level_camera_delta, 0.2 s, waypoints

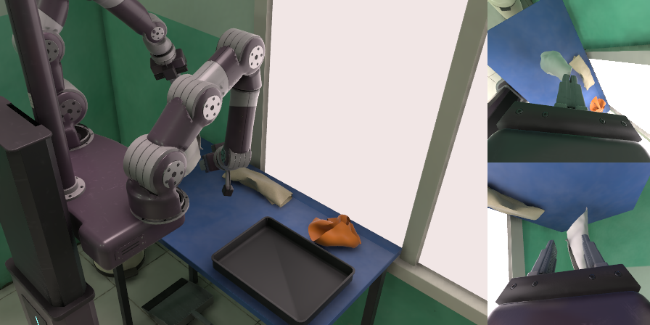R -80 866 1225, -32 62 71, -91 0 -41, 49. L -177 692 1358, 26 93 27, 95 -29 8, 2. Base. Camera 1041, 1 58 82, 100 -1 0

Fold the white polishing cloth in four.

R500500500 L502499499504515504503 B500500500
